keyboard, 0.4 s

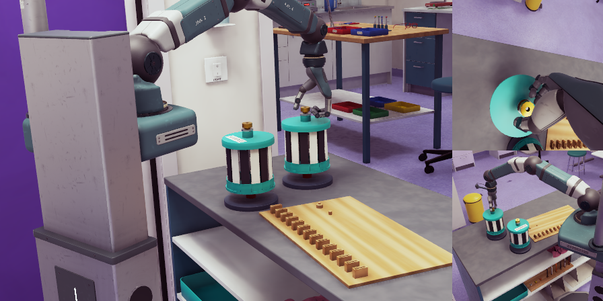R 202 411 1966, -59 80 13, 78 60 -17, 31, tips 15 22 124, 24 69 95, 4 69 101. Base. Camera 628, -2 25 97, 100 6 0

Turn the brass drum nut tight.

> d3 s5 q50 x1
